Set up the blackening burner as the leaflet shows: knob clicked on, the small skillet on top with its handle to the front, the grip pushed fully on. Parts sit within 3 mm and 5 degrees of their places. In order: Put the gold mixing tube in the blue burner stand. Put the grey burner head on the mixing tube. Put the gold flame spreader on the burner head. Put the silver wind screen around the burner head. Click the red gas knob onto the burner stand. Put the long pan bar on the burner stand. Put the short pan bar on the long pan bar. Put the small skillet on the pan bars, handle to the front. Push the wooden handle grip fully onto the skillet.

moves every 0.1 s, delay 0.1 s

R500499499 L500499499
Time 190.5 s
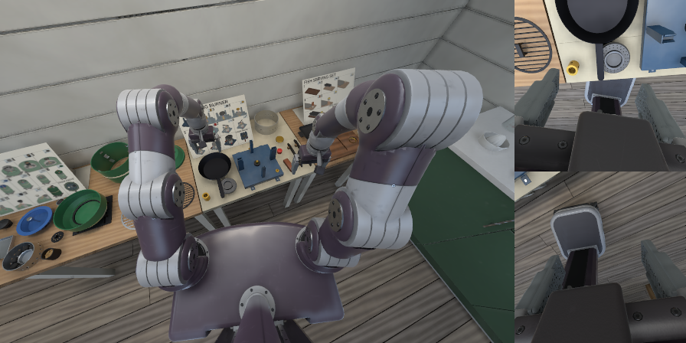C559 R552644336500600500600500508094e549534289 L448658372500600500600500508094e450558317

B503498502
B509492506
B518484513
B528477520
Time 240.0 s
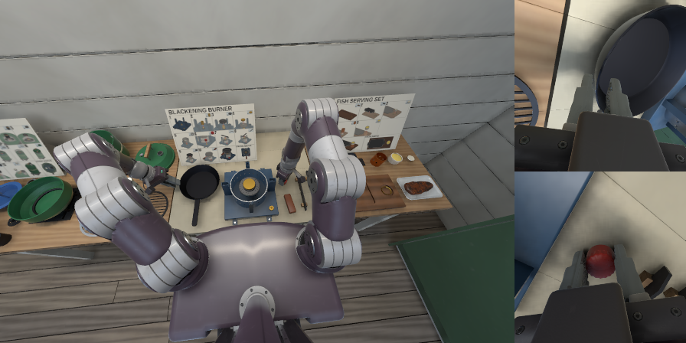C559 R539695352500600501564499577034e541570329 L407687344546588511586453521019e407579307

R503459481499494500500
R504466467499493500500
R504478454499493500500
R498486448499492500500
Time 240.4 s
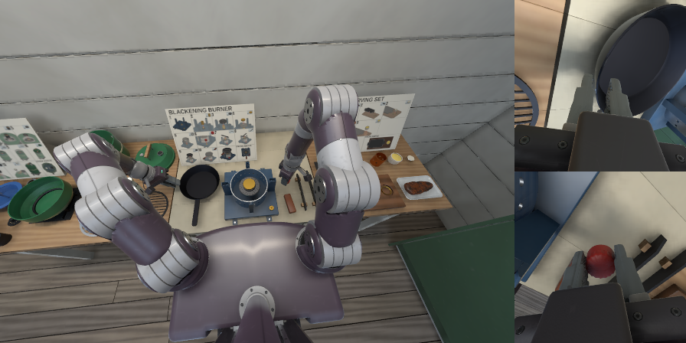C559 R540681341500600501557499582034e542557319 L407687344546588511586453521019e407579307

R489489448499492500500
R476490454500492501500
R466492460500492501500
R464497468499492500500
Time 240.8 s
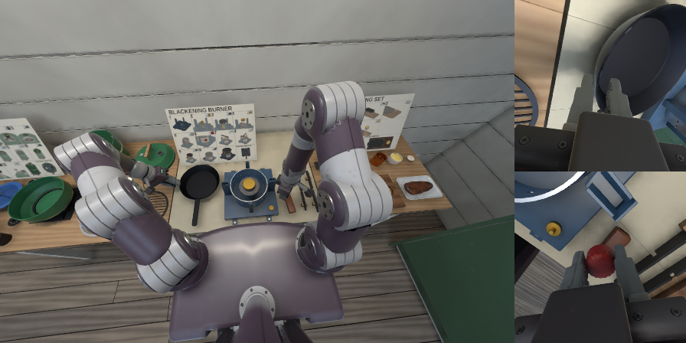C559 R531677322499600502547499588034e534551310 L406687344546588511586453521019e407579307

R467502475499494500500
R478510486
R489515494
R497510498500499501500
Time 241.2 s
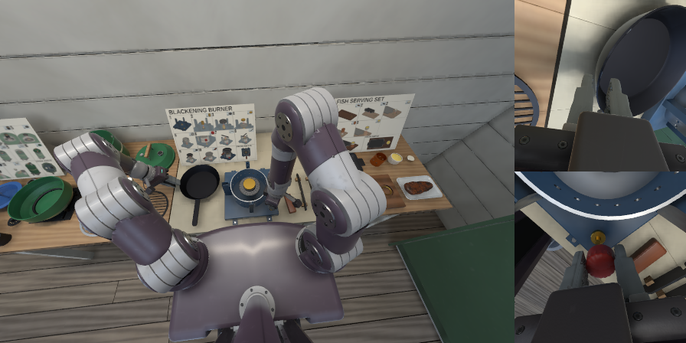C559 R521682315500600501543499590034e525555307 L407687344546588511586453521019e407579307

R500503499
hold
hold
R500508499499501500500
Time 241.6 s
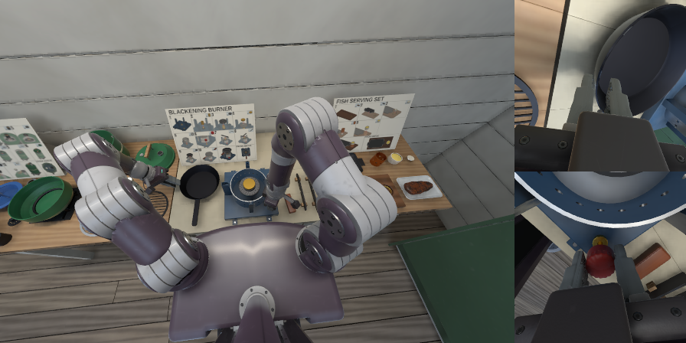C559 R521683315499600501542499591034e526556305 L407687344546588511586453521019e407580307

R500516500
R501519500
R501516500
R501509499
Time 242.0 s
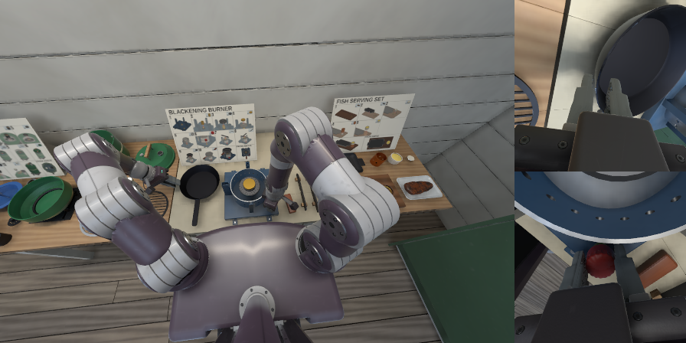C559 R521690315500600500543500590034e526563306 L407687344546588511586453521019e407579307

hold
R501500499
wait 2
R501502499
R501504499
R501506499
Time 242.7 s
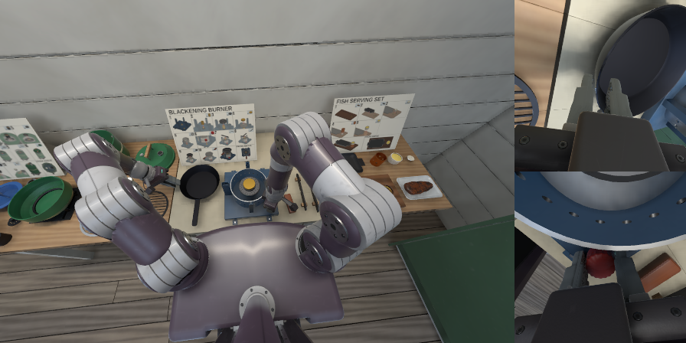C559 R521691316499600500543500590034e526564306 L407687344546588511586453521019e407580307

R501508499
hold
hold
R501507500
hold
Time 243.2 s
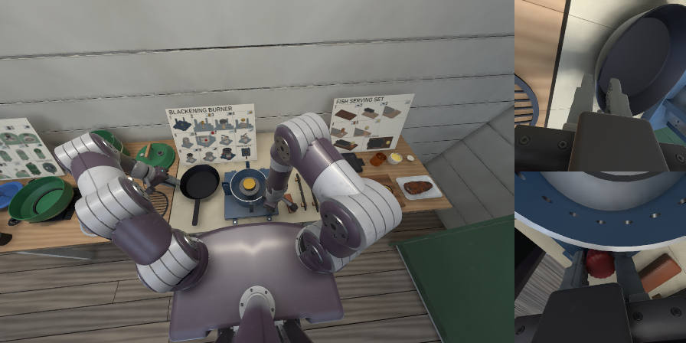C558 R521691316499600500543500590034e526564306 L407687345546588511586453521019e407580308

hold
R501504500
R501502500
R501499500
R501497500
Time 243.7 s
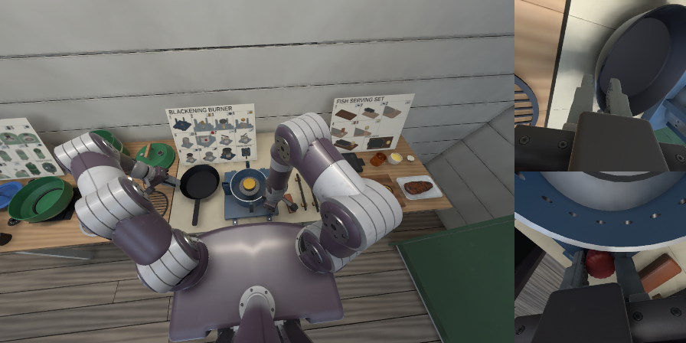C559 R521691315499600500543500590034e526564305 L407687344546588511586453521019e407579307

hold
hold
R501497500500500500513
hold
R501497499
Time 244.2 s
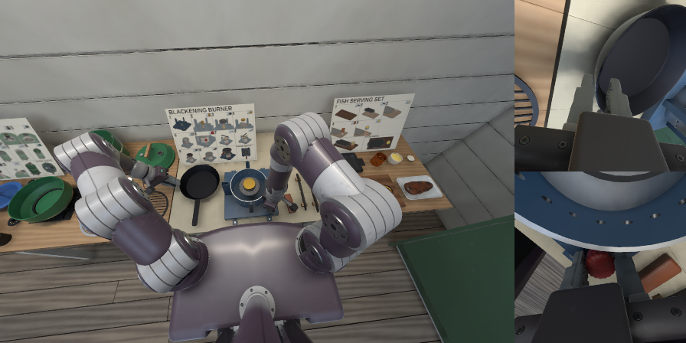C559 R521691316499600500542500591047e526563305 L407687344546588511586453521019e407579307

hold
R501498499
R501487500
R503475501500501500500
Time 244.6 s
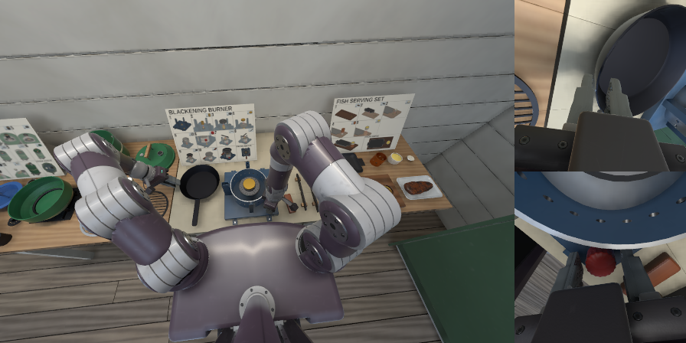C559 R521689315500600500543500591047e526561305 L407687344546588511586453521019e407579307

R511475505500506500500
R521482511500512500500
R529492517500516500500
R534498519500518500477
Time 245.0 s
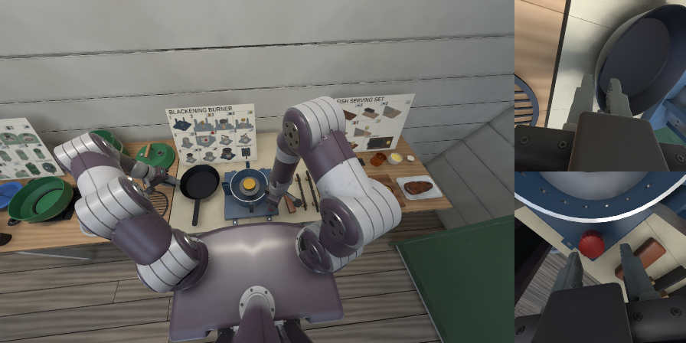C559 R526680319499600500552500585047e533554306 L407687344546588511586453521019e407579307

R535502520500519500500
R536502520500520499500
R536502520500520499500
R536502520500520499500
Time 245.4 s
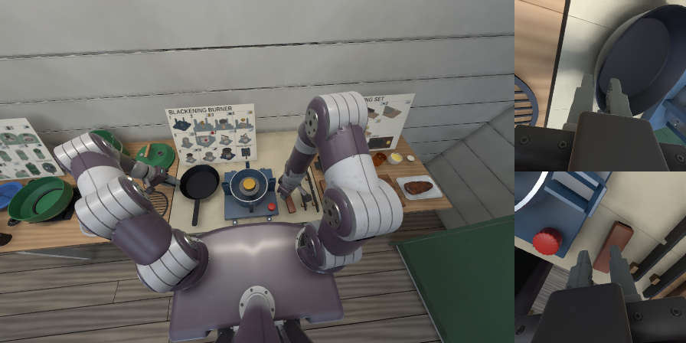C559 R540681327499600500573501568024e543555312 L406687344546588511586453521019e407579307

R536502520500520499500
R536502520501520499500
R536502520501519499500
R536501521500519499500
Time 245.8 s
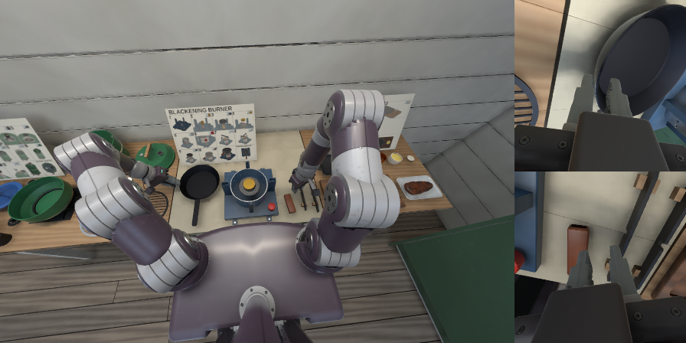C559 R554682335499600500589501545024e553557315 L406687344546588511586453521019e407579307

R535501521500520499500
R534502520500520499500
R530506517500517499500
R524511513501514499500
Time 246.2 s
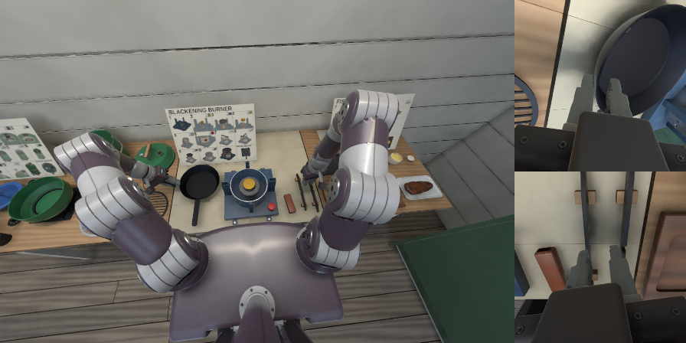C559 R568683344499600500598501519024e562561318 L406687344546588511586453521019e407579307

R515517508501509499500
R507520504
R502514501
hold
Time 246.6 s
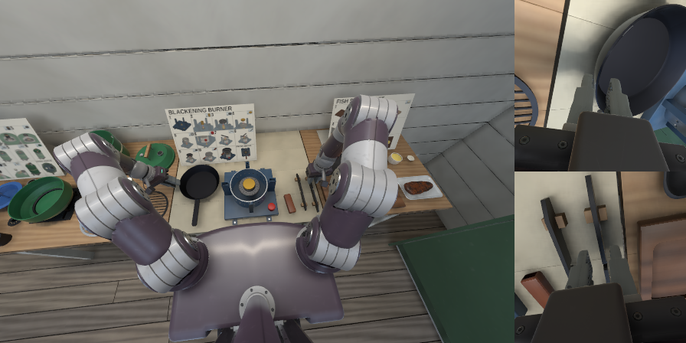C559 R573690347500600500600500508024e565567322 L406687344546588511586453521019e407579307

R501499499
hold
R501501499
R501507498
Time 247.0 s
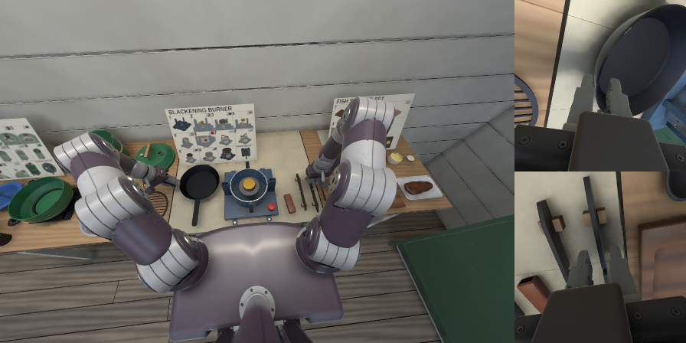C559 R573690347500600500600500509024e565567322 L406687344546588511586453521019e407579307

R501513497
R501515497
R501512498
R500507498
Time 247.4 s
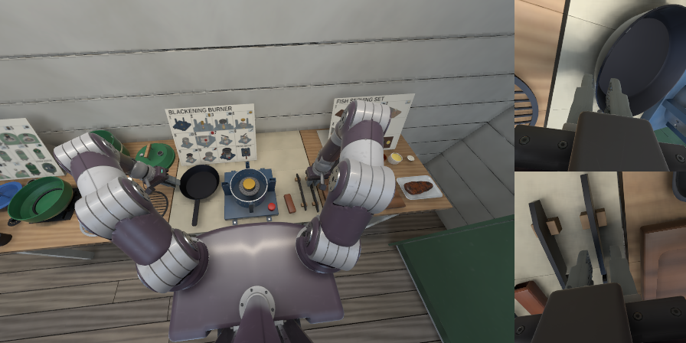C559 R573696346500600500600500509024e566572324 L406687344546588511586453521019e407579307

R500502499
hold
R500499500500500500476
hold
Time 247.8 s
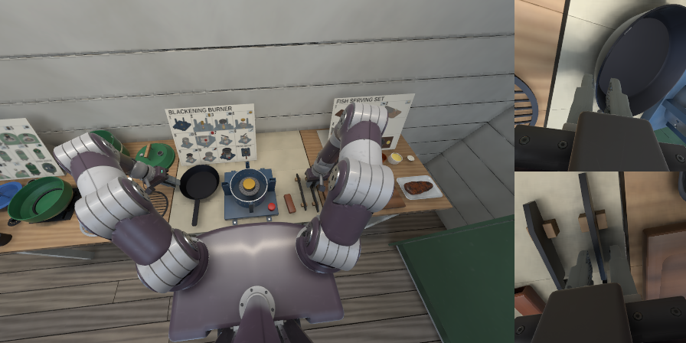C559 R573697346500600500600500509023e566572325 L406687344546588511586453521019e407579307

hold
hold
hold
hold
R501486499
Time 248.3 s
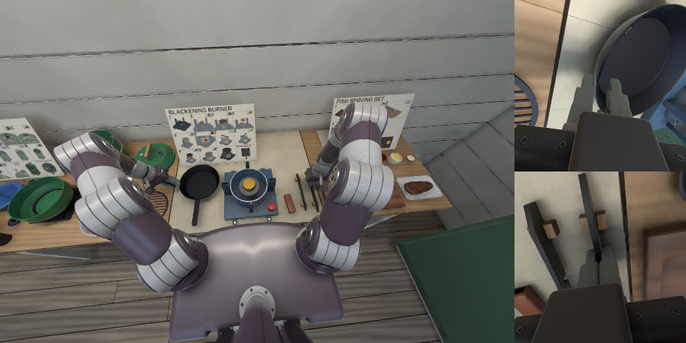C559 R573697346500600500600500509006e566572325 L406687344546588511586453521019e407579307

R500472499
R495458498
R490453497
R485456496499505500500
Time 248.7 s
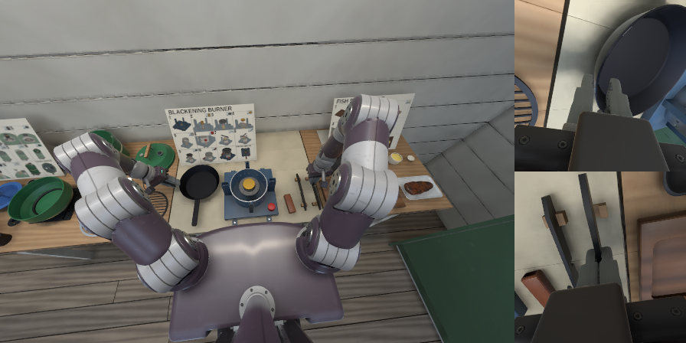C559 R571682346500600501600500509006e562560318 L406687344546588511586453521019e407579307

R481465496499510501500
R479475496500514501500
R479481496500517500500
R478485495499519500500
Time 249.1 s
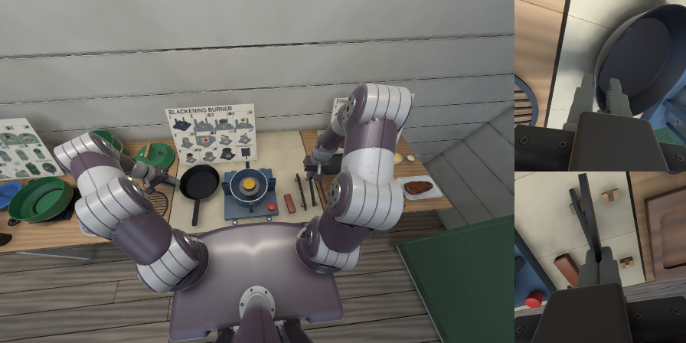C559 R563671345500600501599500490006e556552311 L406687344546588511586453521019e407579307

R476486495499519501500
R473488495500519501500
R471489495500519500500
R471490495500519500500
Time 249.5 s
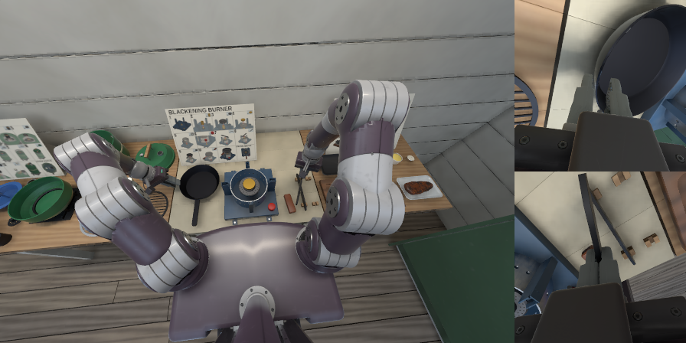C559 R552666343501600500593500463006e549548307 L406687344546588511586453521019e407579307

R471490495500519501500
R470490495500519501500
R470490494499519501500
R470490494499519501500
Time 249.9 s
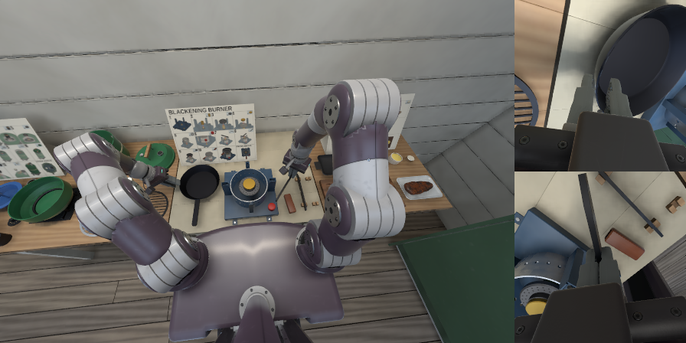C559 R540662342501600500579500439006e543545304 L406687344546588511586453521019e407579307

R471490494500519501500
R471490495500519500500
R471490495500519500500
R470490495500519501500
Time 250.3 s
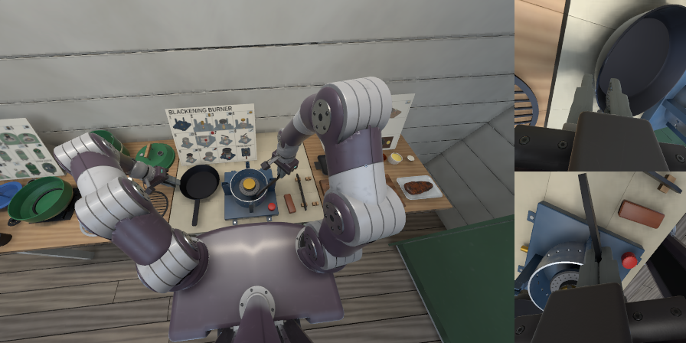C559 R527659340501600500560500420006e537544301 L407687344546588511586453521019e407579307

R470490494500520501500
R470490495500520501500
R471490495500519501500
R471490495500519501500
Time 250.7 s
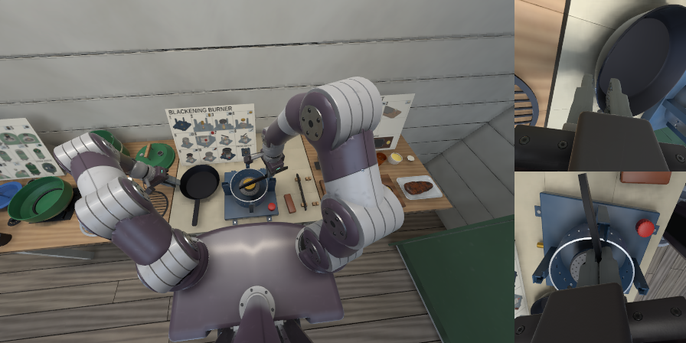C559 R515655339501600501535500406006e532543298 L407687344546588511586453521019e407579307

R472492495499519501500
R475497495499517501500
R480503496500514501500
R488511497500508501500
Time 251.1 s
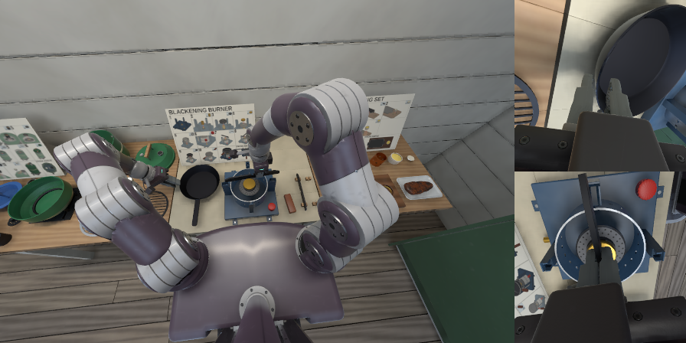C559 R504654337501600500512500401006e528543298 L407687344546588511586453521019e407579307

R494516499
R498512499
hold
hold
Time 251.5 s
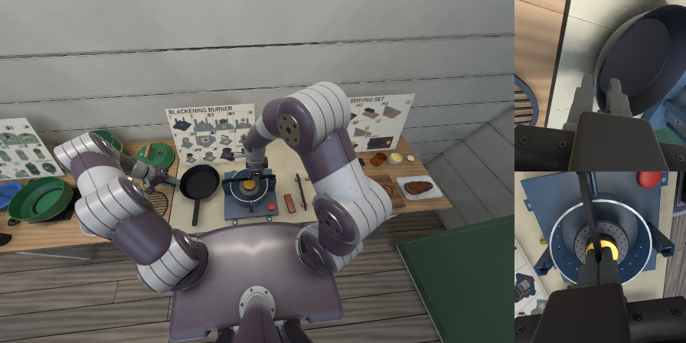C559 R502659337500600499509499400006e525546300 L407687344546588511586453521019e407579307

hold
R501505500501501500500
R500512501
R500515501
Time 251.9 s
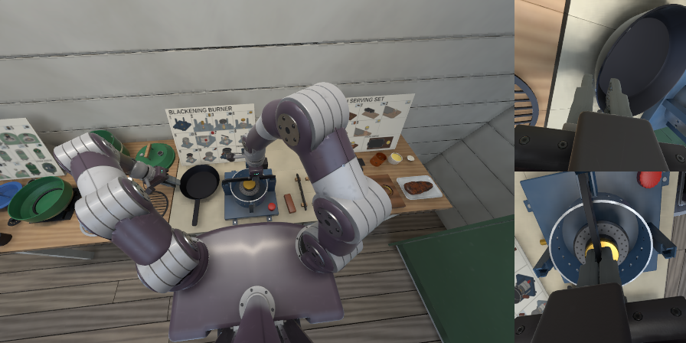C559 R502662337500600500508500400006e524548302 L407687344546588511586453521019e407579307

R501513501
R501511500
R501510499
R501506499
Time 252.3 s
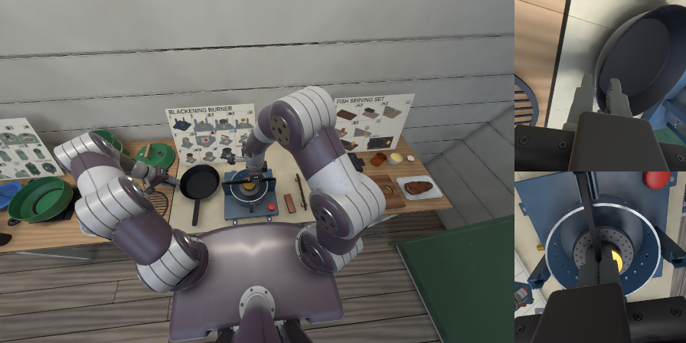C559 R502667337500600500508500400006e522551305 L407687344546588511586453521019e407579307

hold
hold
R501501499500500500514
hold
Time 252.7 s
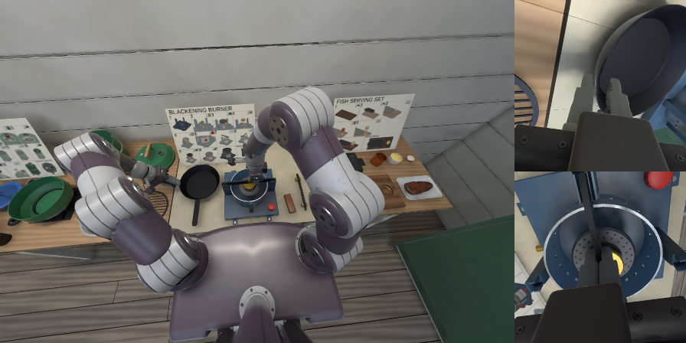C559 R502668337500600500508500400020e522551305 L407687344546588511586453521019e407579307

R501500499
hold
R501497499
R502486499
R503475499500499500500
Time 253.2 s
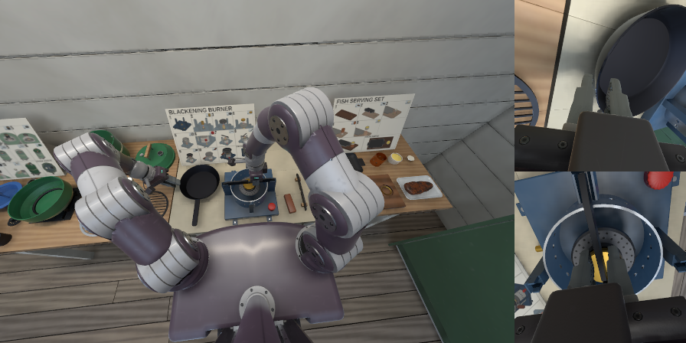C559 R502667337500600500508500400020e523550304 L407687344546588511586453521019e407579307

R511475500500494500500
R519483502500489500500
R526492503500484500500
R530499504500482499504
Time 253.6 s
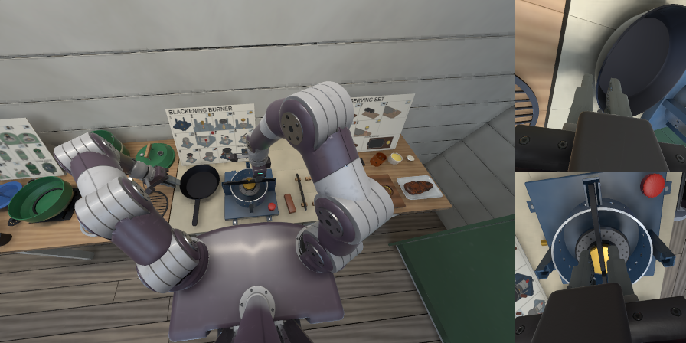C559 R507659338499600501519501402020e529545300 L407687344546588511586453521019e407579307

R532502504500481499500
R531502504500481500500
R531502504500481500500
R532502504500481499500
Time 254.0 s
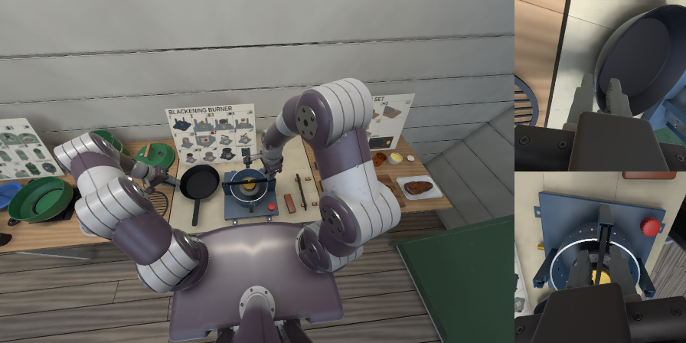C559 R520660340499600500545501411024e535545301 L407687344546588511586453521019e407579307

R532502504500481499500
R531503504500480499500
R531503504500481499500
R531503504500481500500
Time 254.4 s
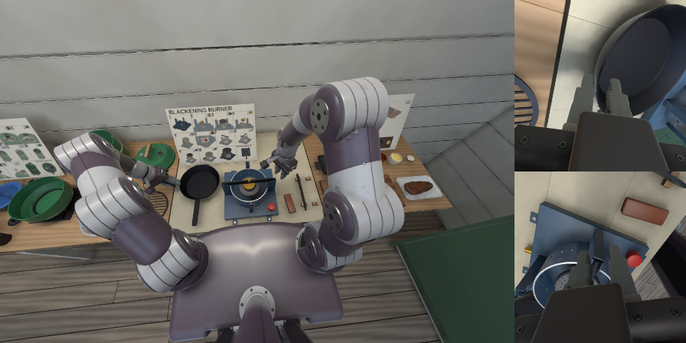C559 R532661342500600500568500427024e541545303 L407687344546588511586453521019e407579307

R529504503500481500500
R528505503500481499500
R526506503500481499500
R524507503500480499500
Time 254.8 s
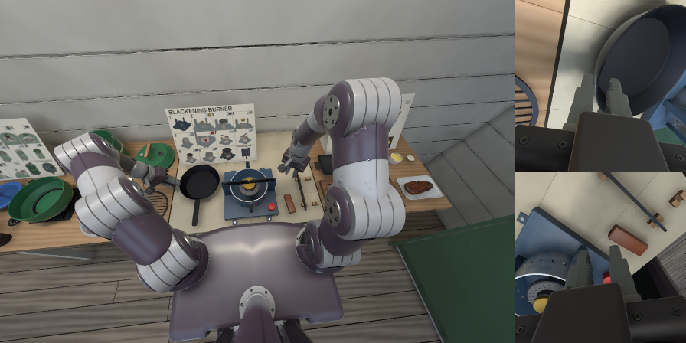C559 R544663343499600500585500447024e546546306 L406687344546588511586453521019e407579307

R521509503501480499500
R520511503501481500500
R520515502500481500500
R520520502500481499500
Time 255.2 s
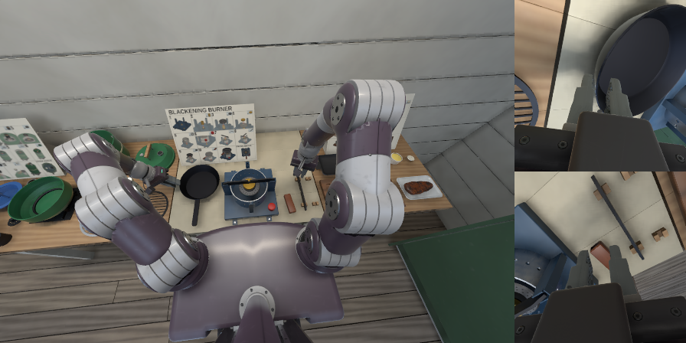C559 R553667345499600500596501473024e551549310 L406687344546588511586453521019e407579307

R517526502500481499500
R513530502500482500500
R508533501500484500500
R504534500501487500500
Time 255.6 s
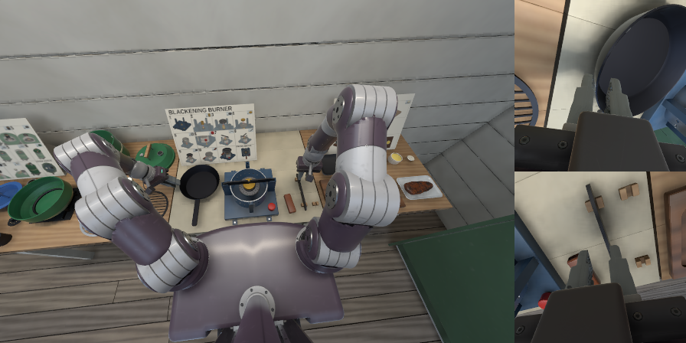C559 R559678345499600499600501500024e555558318 L406687344546588511586453521019e407579307

R501531499
R501524499501498500500
R500513499
R500504499
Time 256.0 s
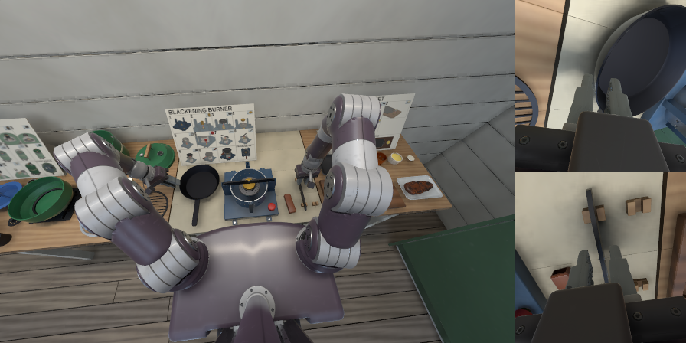C559 R559690345499600500600501509024e556566323 L406687344546588511586453521019e407579307

hold
hold
R501507500500500499500
R500514500
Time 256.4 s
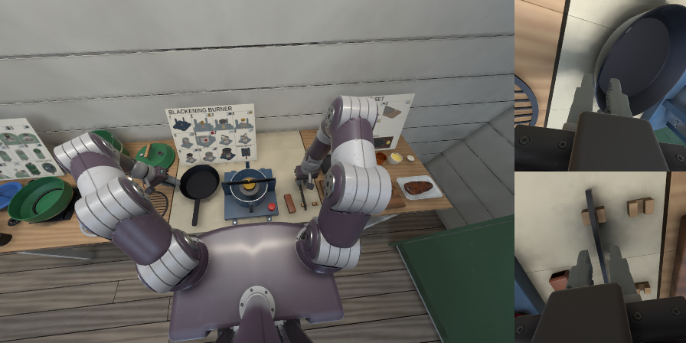C559 R559691345500600500600500509024e556567324 L406687344546588511586453521019e407579307

R500516499
R500513499
R501508499
R500502499
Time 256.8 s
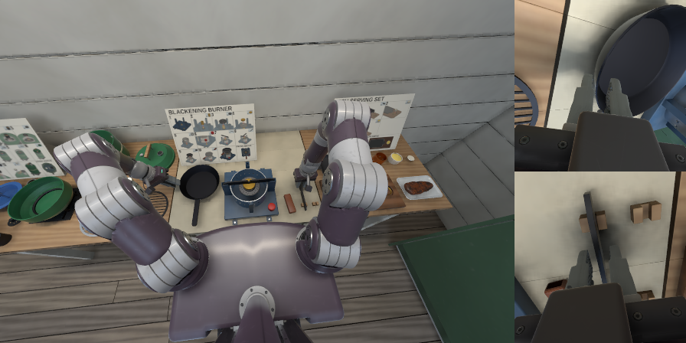C559 R559697345500600500600500509024e556572326 L406687344546588511586453521019e407579307

hold
R500499499500500500476
hold
hold
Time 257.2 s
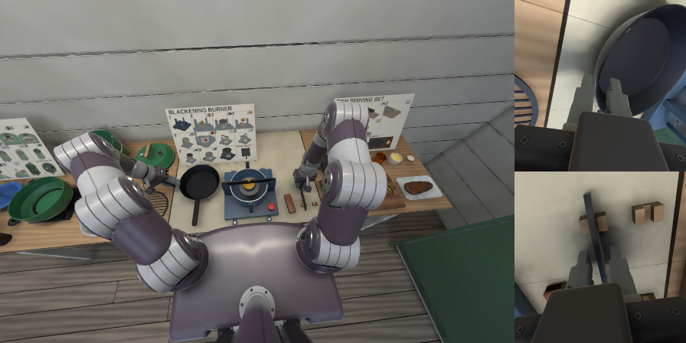C559 R559697345500600500600500509007e556572326 L406687344546588511586453521019e407579307

hold
hold
hold
R501485499
R500470499
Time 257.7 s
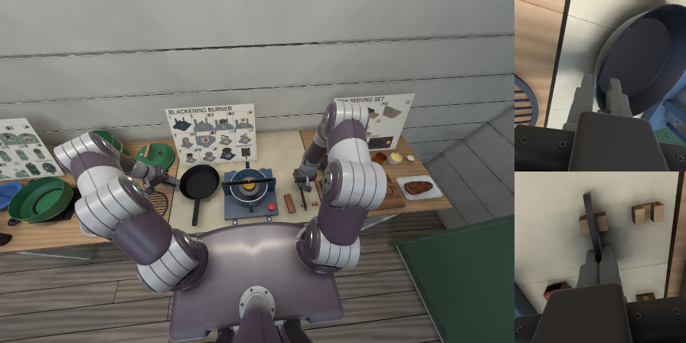C559 R559695345500600500600500509006e556570325 L406687344546588511586453521019e407579307

R496456499
R490449498500500500500
R480447498
R471451498
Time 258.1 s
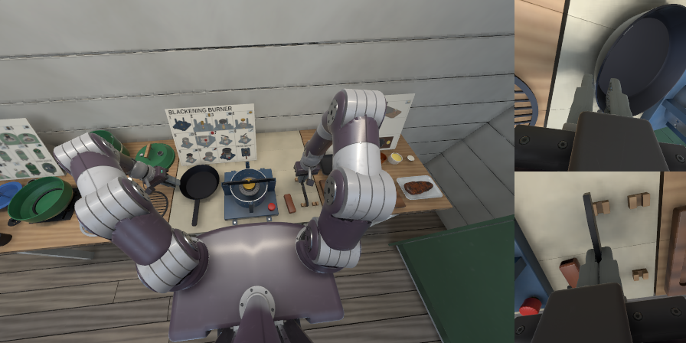C559 R555676345501600501600499509006e551555315 L406687344546588511586453521019e407579307

R462458498
R455465498
R449473497
R446479497
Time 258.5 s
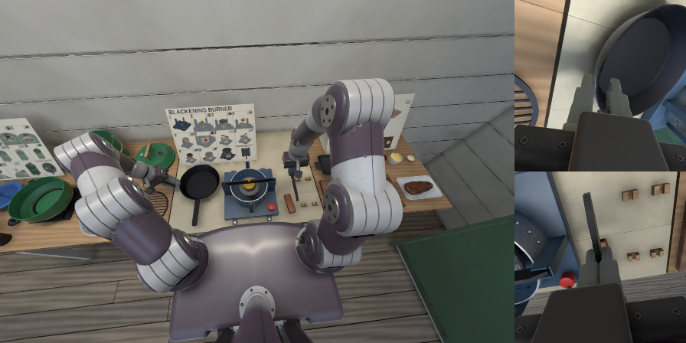C559 R537662345501600500600499508006e541546305 L406687344546588511586453521019e407579307

R445482497
R445483497
R445483497
R445484498
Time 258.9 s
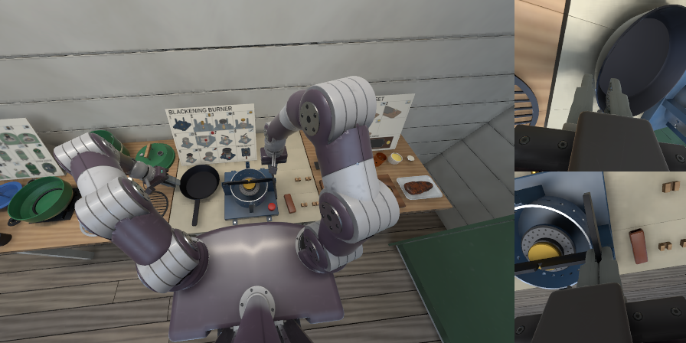C559 R514655344501600500600499509006e531544301 L407687344546588511586453521019e407579307

R448488498
R454495498
R470506498500500500500
R486515498
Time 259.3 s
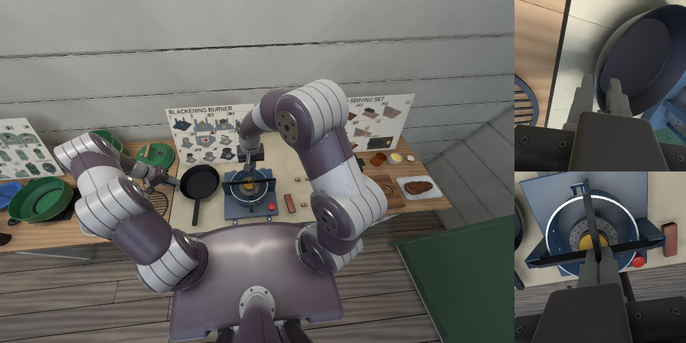C559 R496653344502600500600498508006e523547302 L407687344546588511586453521019e407579307

R496512499
R500504499
hold
hold
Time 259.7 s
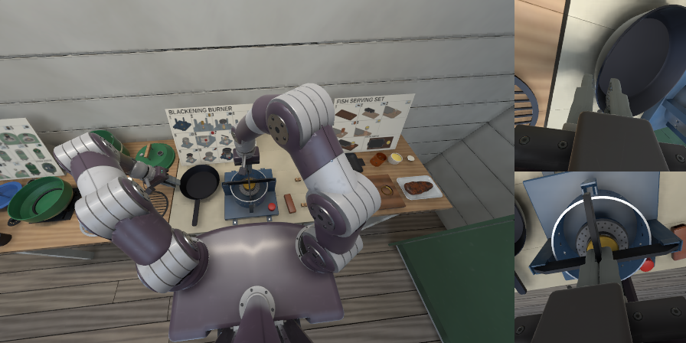C559 R495657344501600500600499509006e521549303 L407687344546588511586453521019e407579307

R501507499500500501500 L505507500
R501515500 L509514501
R501519500499500501500 L512520502
R501517500 L512520502
